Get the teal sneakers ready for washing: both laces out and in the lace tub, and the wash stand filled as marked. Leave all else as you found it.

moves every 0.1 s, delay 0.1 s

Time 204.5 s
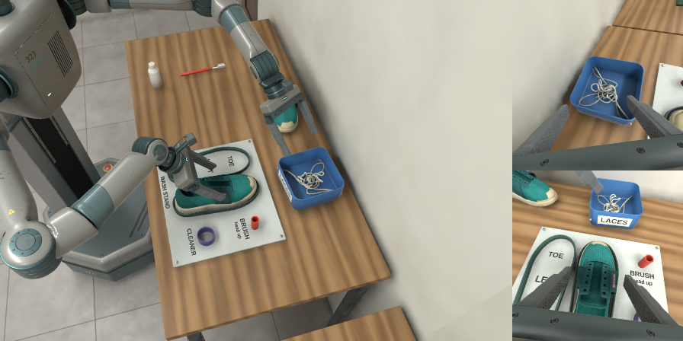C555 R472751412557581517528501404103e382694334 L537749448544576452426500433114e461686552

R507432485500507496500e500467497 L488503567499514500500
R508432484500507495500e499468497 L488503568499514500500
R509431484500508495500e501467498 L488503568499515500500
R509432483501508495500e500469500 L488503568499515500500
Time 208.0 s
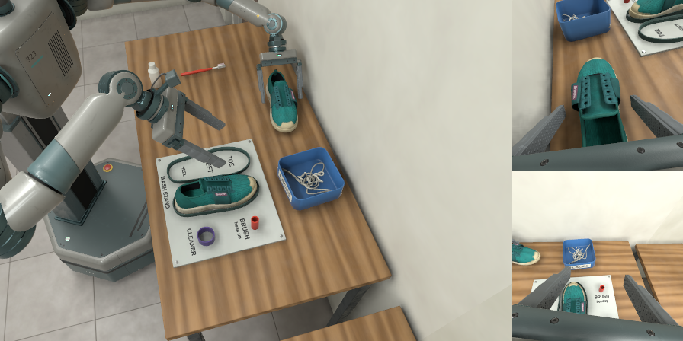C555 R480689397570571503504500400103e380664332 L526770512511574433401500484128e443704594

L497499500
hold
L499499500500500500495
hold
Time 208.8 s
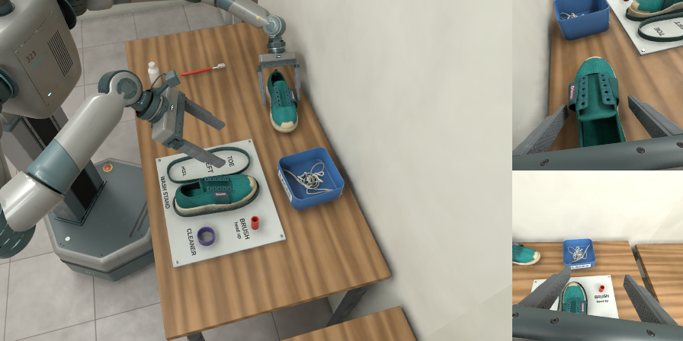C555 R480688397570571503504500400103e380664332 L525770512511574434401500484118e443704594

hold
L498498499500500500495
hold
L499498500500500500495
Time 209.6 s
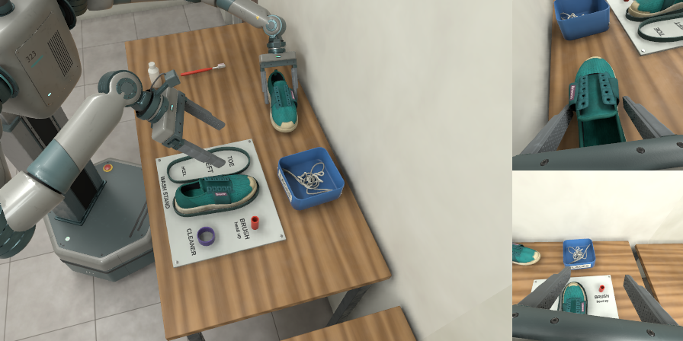C555 R480688397570571503504500400103e380664332 L525770512511574434401500484098e443704594

hold
L499499500500500499495
hold
L499499500500500500495
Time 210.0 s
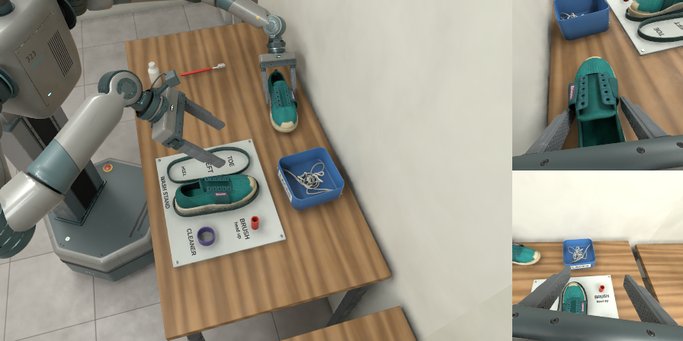C555 R480688397570571503504500400103e380664332 L525770512511574434401500484088e443704594

L499498500
hold
L499498499500500500495
hold
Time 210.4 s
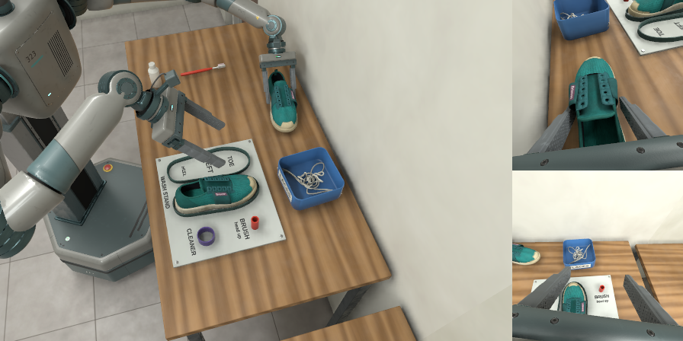C555 R480688397570571503504500400103e380664332 L525770512510574434401500484085e443704594

hold
L497484497500498499495
L494471494500496499500
L487464485501490499495
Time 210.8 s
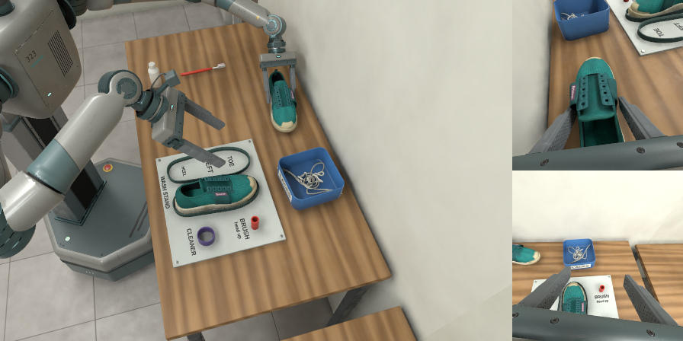C555 R480688397570571503504500400103e380664332 L525770511510574434401499484080e443704594

L479466475500484500500e493474519
L472475468500479500500
L470484465499478500495
L469491465499478500500
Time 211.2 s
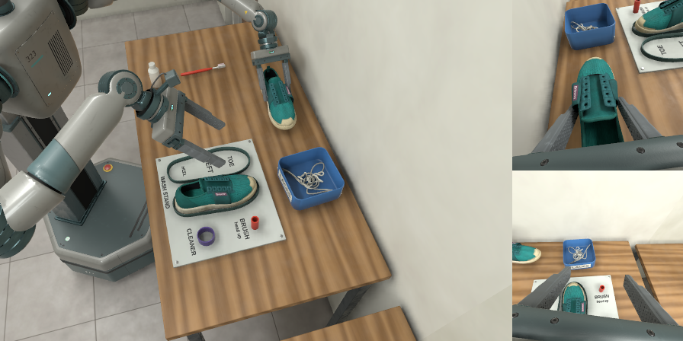C555 R480688397570571503504500400103e380664332 L520760505521575437405500469078e440696601

L470494466499479501505e502499498
L470495466499479501500e504510492
L469495466499478501505
L468494465499477500500
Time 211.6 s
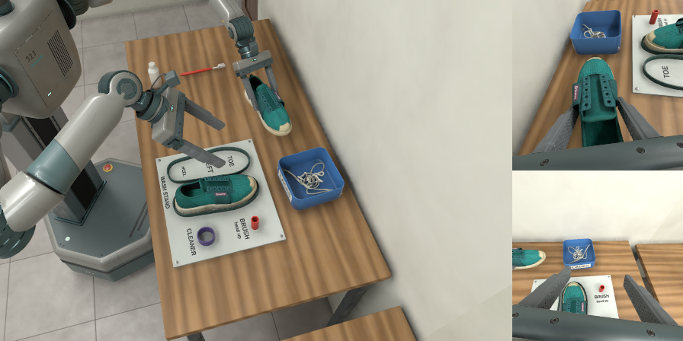C555 R480689397570571503504500400103e380664332 L510758494535575444415500447076e440693602

L468493464499476500500
L468493464499475499500
L468493464499475499505
L467494465499475499500e523522445
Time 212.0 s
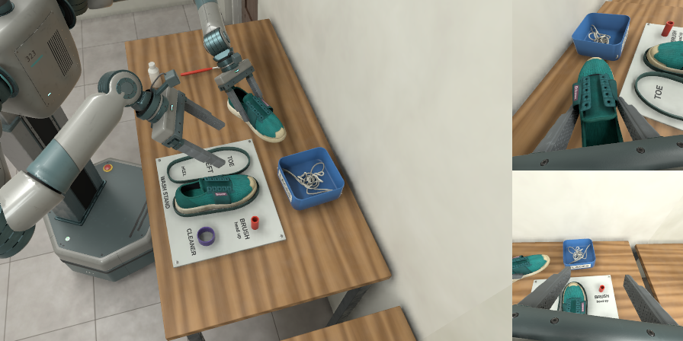C555 R480688397570571503504500400103e380664332 L500756482549575455432500427075e444700594

L467494465499475500500e525515437
L466495465499475500500e525512430
L466494465499475500500e522513424
L466495466499476500500e517514419
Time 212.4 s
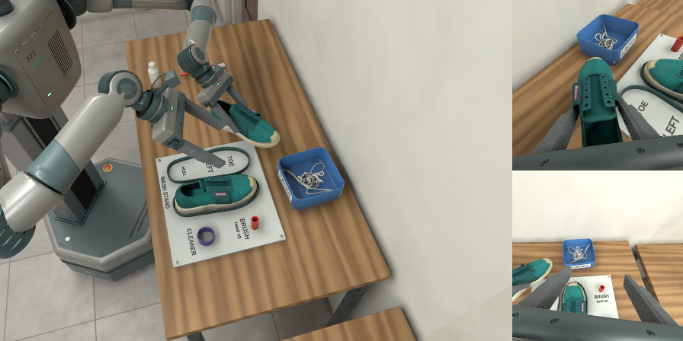C555 R480688397570571503504500400103e380664332 L490755471560574470455500410075e452706576

L465495466500476500500e515506415
L465495467500476500500e513494413
L464494467500475500500e511482412
L464494467500475500500e506477412
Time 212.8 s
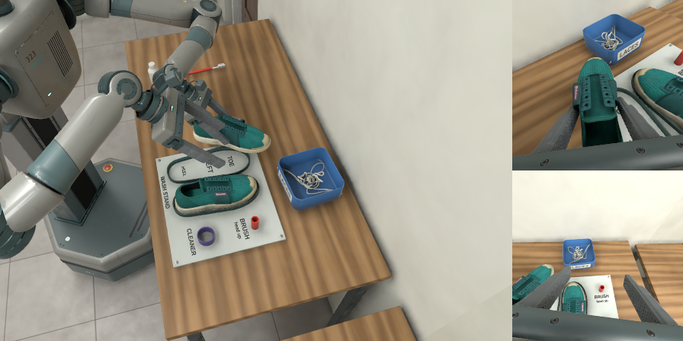C555 R480688397570571503504500400103e380664332 L479754459566574487482499402075e457708550

R499499501 L464495467500475500500e500476413
L465500469500477500500e494478418
L467507471500479500500e490480427
L474517478500483500500e489484442
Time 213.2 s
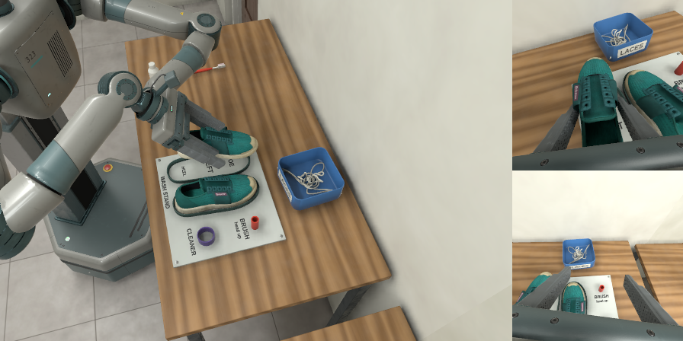C555 R480689397570571503504500400103e380664332 L467753448567574506510499400075e458701521

L483525486499489500500e491488461
L491524494e495493480
L496516499e498496492
hold
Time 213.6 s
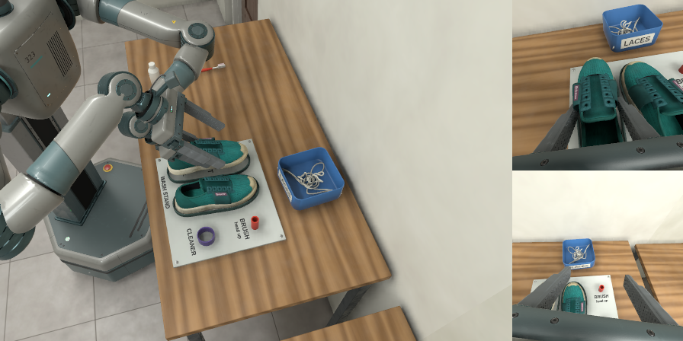C555 R480689397570571503504500400103e380664332 L461760442565574517525499403075e455697505

hold
L499499501500500500500
hold
L499498501
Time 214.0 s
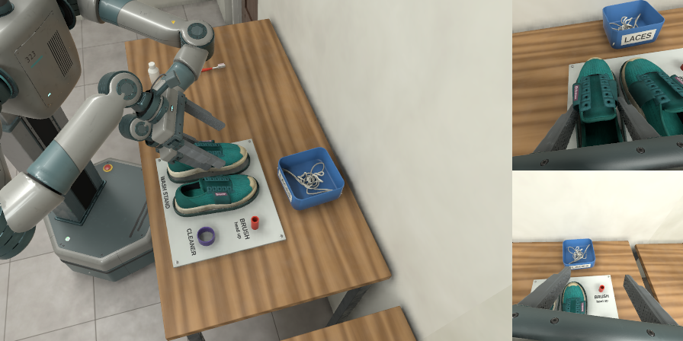C555 R480689397570571503504500400103e380664332 L460762442565574516525499403075e455696505

hold
L499498502
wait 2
L500505502501499500500e499500497
L501511503e499498496
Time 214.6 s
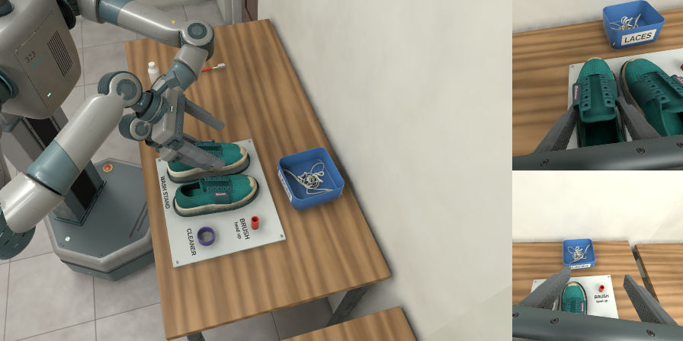C555 R480689397570571503504500400103e380664332 L460762442565574516525499403075e455696505

L501516503e499496495
L500517502500500499529e499491493
L499513501e499491493
Le499495495
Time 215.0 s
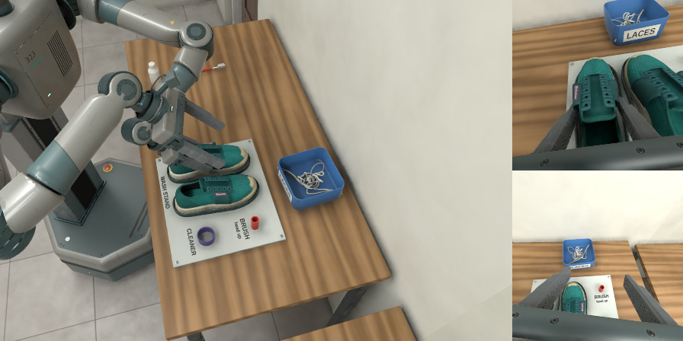C555 R480689397570571503504500400103e380664332 L461766443565574518526500404086e455695504

hold
hold
hold
hold
hold
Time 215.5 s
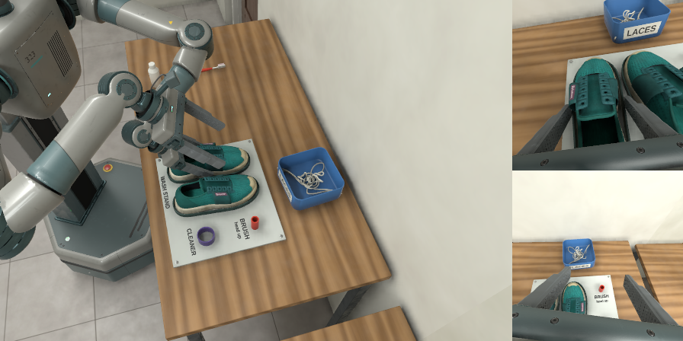C555 R480689397570571503504500400103e380664332 L461768443565574517526500403104e455694502

L496483500e501478495
L493467500e501453490
Re502502501 L494448503500503500500e501425492
R497500504500499500495 L499442509500506500500e502419505
R492504516500495500500 L515446521500512500500e507430531
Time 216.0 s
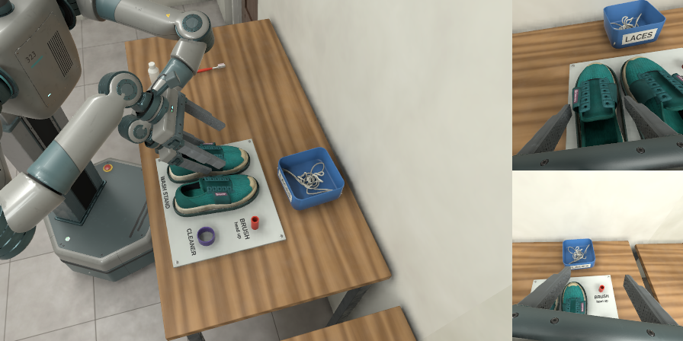C555 R480689397570571503504500400103e380664332 L460760442566574517525500403104e455682500

R485511531500491500495 L530457532500517500500e513446560
R478518548500485500500 L541467541500521499500e515460580
R472522559500482500495 L546472544500523499500e511469589
R468525564500479500500 L546474544500524499500e505472595
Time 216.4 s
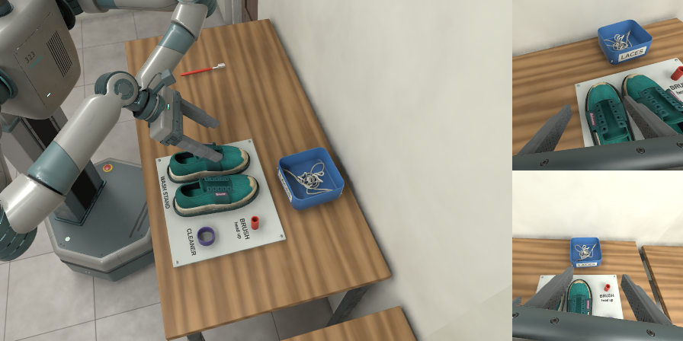C555 R476692404570571509512500401093e381666333 L467745450568573506509499400104e458661515

R466525565500479500495 L546474544500524499500e498477599
R466526565500478500500 L546474544500524498500e491480601
R466526565500478500500 L546475544499524498500e484486602
R466526565500478500500 L546475544499524498500e477489599
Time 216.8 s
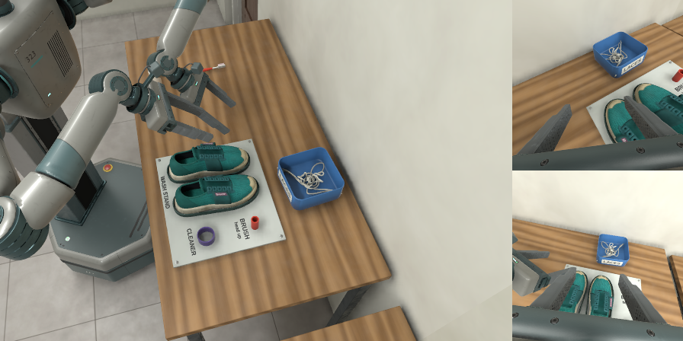C555 R466700425567571524535500406083e384670334 L482737464568573487482500402104e459652547

R466526565500478500500 L544475544499524499500e472493591
R465525565500478501500 L539477540500521498500e472495576
R465525564501478501500 L532480533500518499500e475496557
R464526564501478501500 L521487521500512499500e483497535
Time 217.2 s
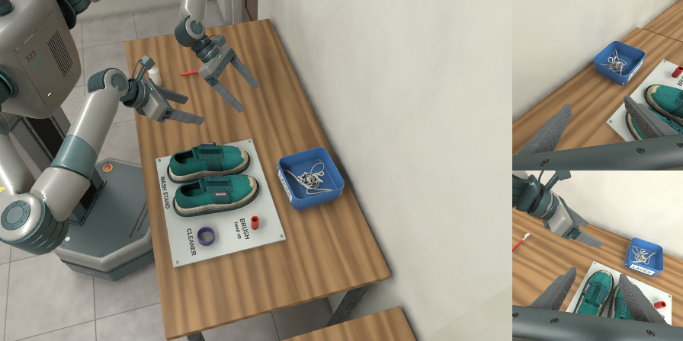C555 R455709446559571539557499418083e391675339 L497729478563571469457499410104e450649578

R465526563501479500500 Le492499515
R464525563500478500500
R464526562500478500500e531519535
R464526562500478500500e530520536
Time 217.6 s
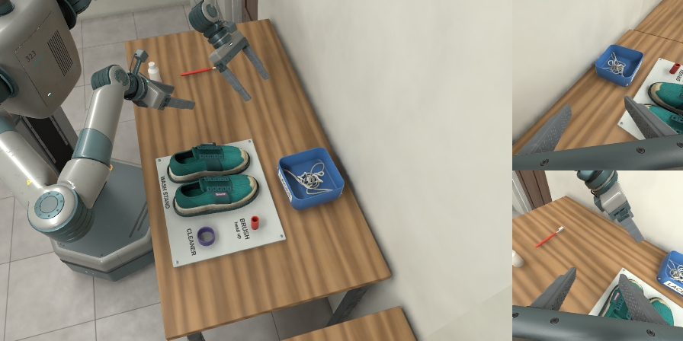C555 R444717467547571553575500433083e401681348 L503726484560571463447500415104e446648587

R463526563501479500500e530519540
R463525562500479500500e529522541
R463525562500478500500e528523544
R463525561500478500500e526523547
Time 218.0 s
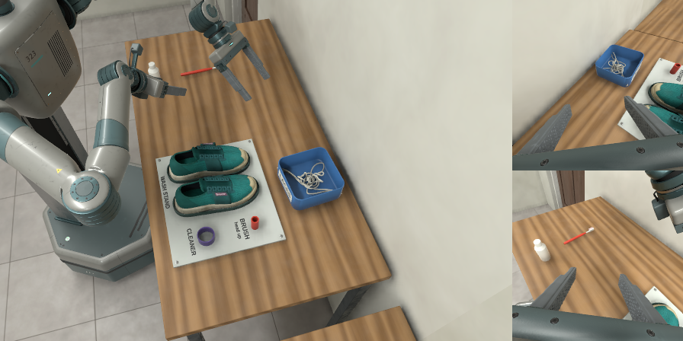C555 R433726487533571562589500454083e412687361 L503726484560571463447500415104e446648587

R463526561501478500500e524520549
R463526561501479500500
R463525560500479500500
R463525560500479500500
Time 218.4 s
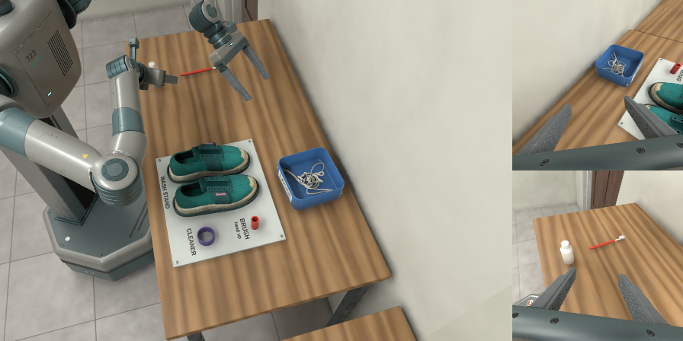C555 R421735507517571568597500477083e420694378 L503726484560571463447500415104e446648587

R464525558500479500500
R467523552501481500500e512512551
R472518543501484500500
R482511527500490500500
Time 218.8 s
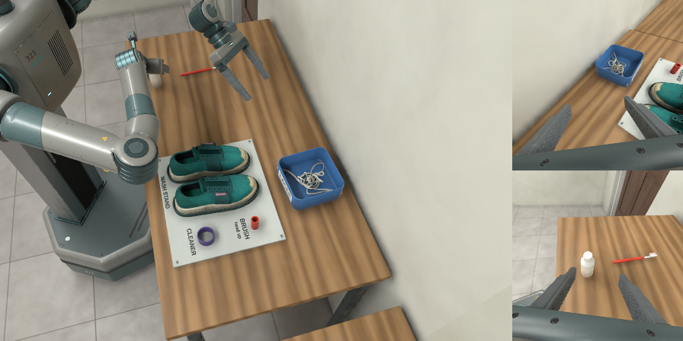C555 R410743527500571570600500500083e426699397 L503726484560571463447500415104e446648587

R490505513500495500500
hold
R498499500
hold
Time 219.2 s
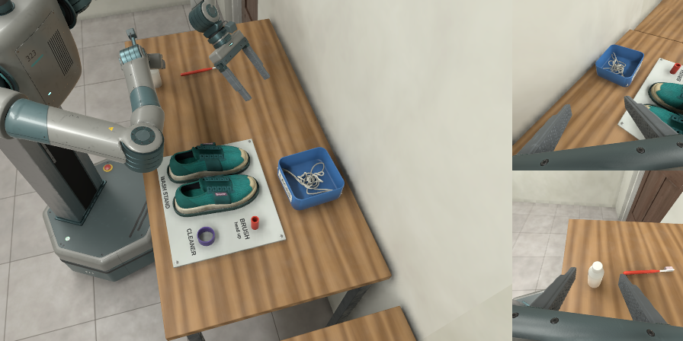C555 R406747534494571570600500509083e427700404 L503726484560571463447500415104e446648586

hold
hold
hold
L498499498
L498500498
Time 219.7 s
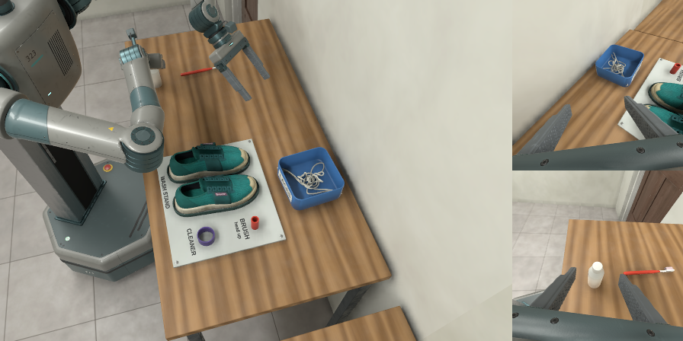C555 R406747534494571570600500509083e427700404 L503726484560571463447500415104e446648586

hold
hold
hold
R498510506
R497521514
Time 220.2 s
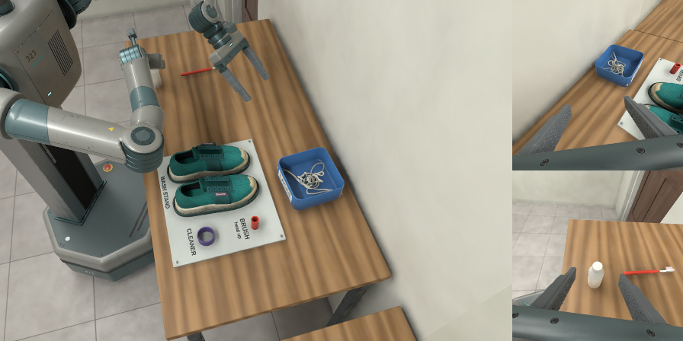C555 R406747534494571570600500509083e427700404 L503727484560571463447500415104e446648586

R495533521
R496537524
R495538524e494529523
R496536523e494526521
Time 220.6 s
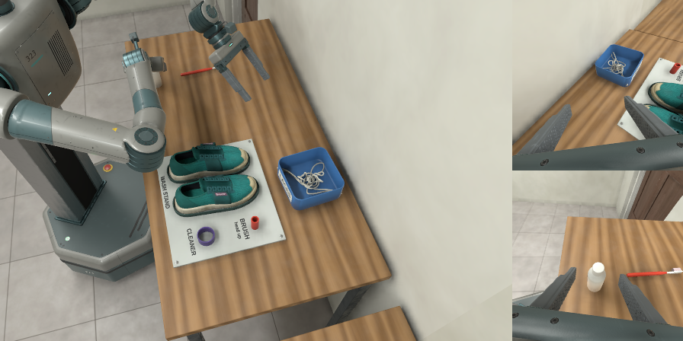C555 R405755540493571570600500509083e426708410 L503727484560571463447500415104e446648586

R496530520e495521519
R497523516e495517514
R498513510e497510508
hold
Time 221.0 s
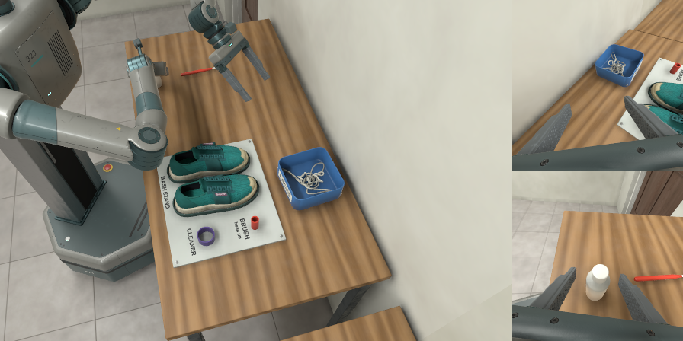C555 R404766547493571570600500509083e424715417 L503727484560571463447500415104e446648586

R499502500
hold
R499499499500500500497
R499499499501500500497
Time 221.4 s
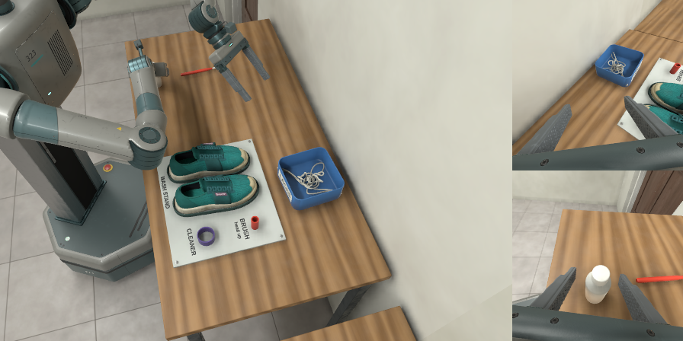C555 R404768548494571570600500509083e424717418 L503727483560571463447500415104e446648586

R499499500501500500497
hold
R498499499500500500497
hold
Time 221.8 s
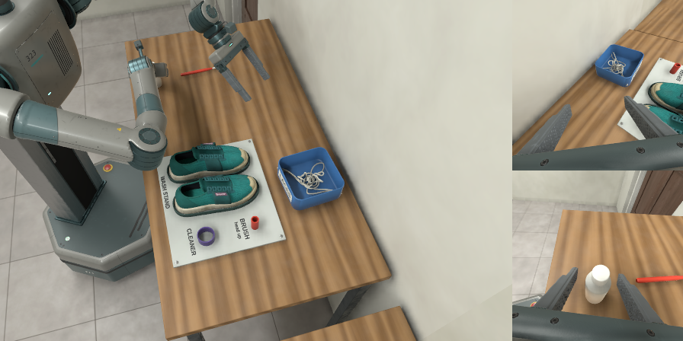C555 R404768548493570571600500509077e424717417 L503727483560571463447500415104e446648586

R499499499500500500497
hold
R499499500500500500497
hold
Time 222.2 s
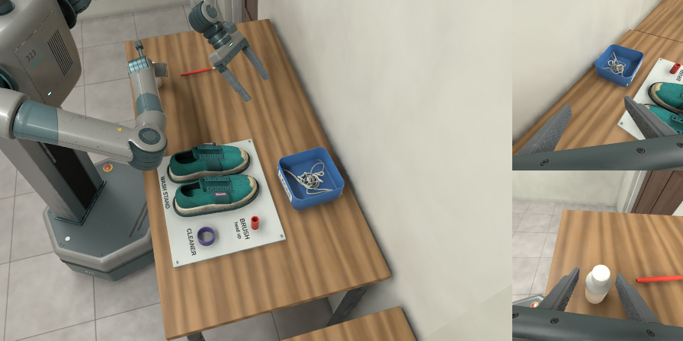C555 R404768548493570571600500509071e424717417 L503727484560571463447500415104e446648586

R498499499500500499497
R499499499
R499499499500500500497
hold
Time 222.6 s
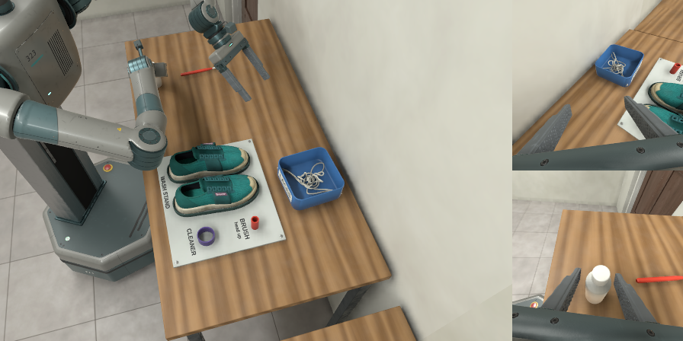C555 R404768548494571571600500509065e424717417 L503727484560571463447500415104e446648586

R499499499500500500497
hold
R499499500500500500497
R499500500500500500500
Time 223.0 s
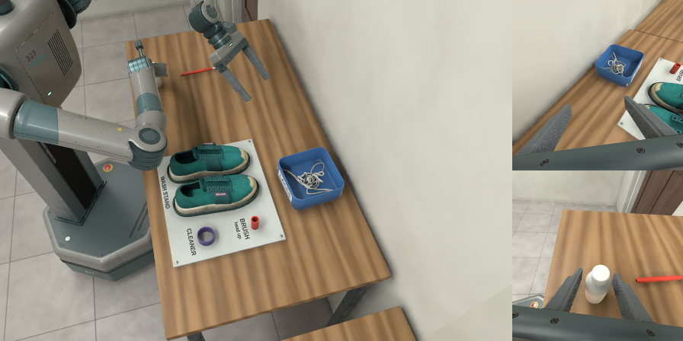C555 R404768548494571571600500509059e424717417 L503727484560571463447500415104e446648586

R499500500500500500497
hold
R498499499500500500497
hold
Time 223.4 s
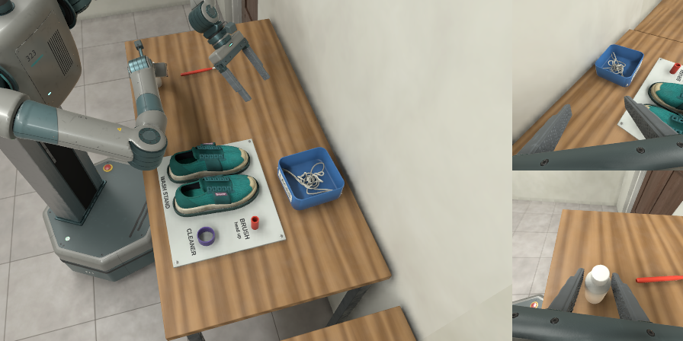C555 R404768548493571571600500509053e424717417 L503727484560571463447500415104e446648586

R498499499500500500497
hold
R499499499500500500497
hold
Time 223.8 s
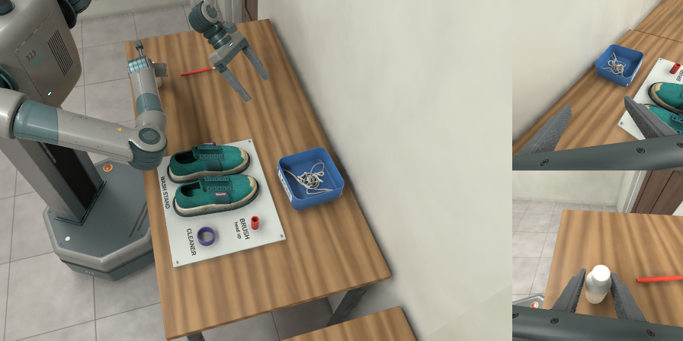C555 R404768548493571570600500509047e424717417 L503727484560571463447500415104e446648586

R499499499500500500497
hold
R499499500500500499497
hold
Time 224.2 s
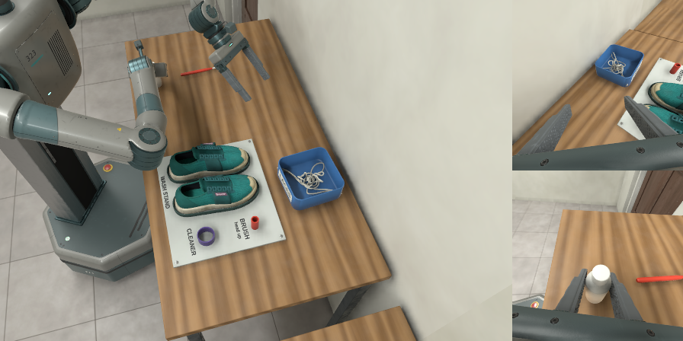C555 R404768548493571570600500509041e424717417 L503727484560571463447500415104e446648586

R499499500500500499497
hold
R499499499500500500497
R498499499500500500497
R499499499500500500497
R499499499500500500497
R499499499500500500497
R499499499500500500497
R499499500500500500497
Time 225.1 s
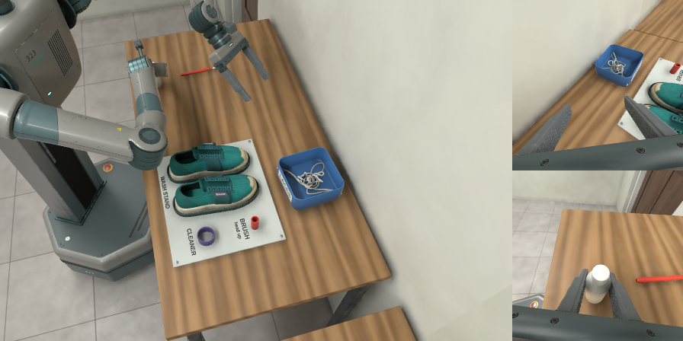C555 R404768548494571570600500509038e424717418 L503727484560571463447500415104e446648586

R499490499500500500497
R500475497500500500497
R503458489500502500497e509473490
R507447478500505500497e510466479
R512445464500509500497e507466465
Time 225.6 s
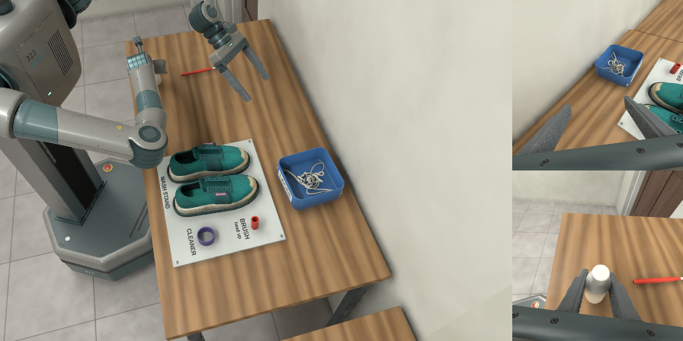C555 R405762547494571570600500509038e425713417 L503727484560571463447500415104e446648586

R517450453501511500497e502470453
R521456444501513500497e497473444
R522461440500514500497
R523463439500515500497
